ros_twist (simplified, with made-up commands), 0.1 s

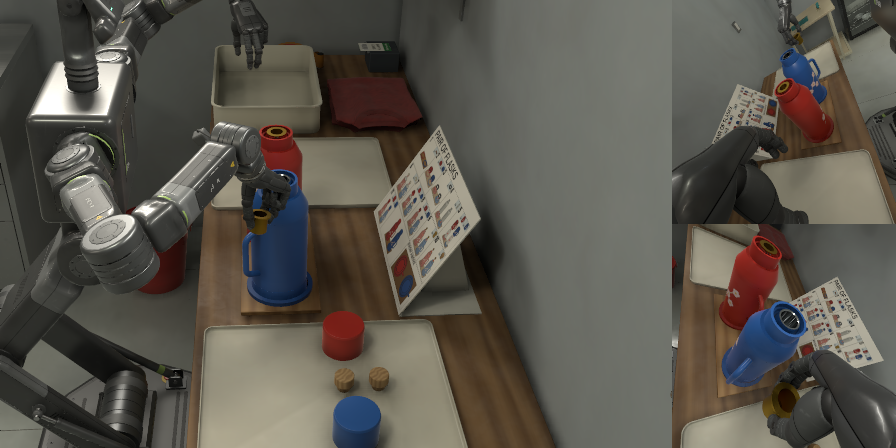R 349 -219 292, -9 -11 -99, 66 74 -14, 28, tips 15 24 124, 24 66 126, 6 68 125, -10 43 56, -22 42 50. L 325 405 371, 0 0 -100, -43 90 0, 76, tips 15 -1 124, 24 -92 125, 7 -93 125, -10 -40 65, -21 -39 60. Base. Camera 341 -1526 1181, 10 82 -57, 99 -10 4

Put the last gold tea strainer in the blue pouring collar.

right_twist: {linear: {x: 0.060, y: 0.155, z: 0.162}, angular: {x: -0.09, y: 0.07, z: -0.18}}
right_gripper: {position: 0.014}
right_thumb: {thumb_x: 0.000, thumb_y: 0.000, thumb_z: 0.000}
right_index: {index_x: 0.000, index_y: 0.000, index_z: 0.000}
right_middle: {middle_x: 0.000, middle_y: 0.000, middle_z: 0.000}
right_ring: {ring_x: 0.000, ring_y: 0.000, ring_z: 0.000}
right_little: {little_x: 0.000, little_y: 0.000, little_z: 0.000}
left_twist: {linear: {x: 0.000, y: 0.000, z: 0.000}, angular: {x: 0.00, y: 0.00, z: 0.00}}
left_gripper: {position: 0.076}
left_thumb: {thumb_x: 0.000, thumb_y: 0.000, thumb_z: 0.000}
left_index: {index_x: 0.000, index_y: 0.000, index_z: 0.000}
left_middle: {middle_x: 0.000, middle_y: 0.000, middle_z: 0.000}
left_ring: {ring_x: 0.000, ring_y: 0.000, ring_z: 0.000}
left_little: {little_x: 0.000, little_y: 0.000, little_z: 0.000}
cmd_vel: {linear: {x: 0.000, y: 0.000}, angular: {z: 0.00}}
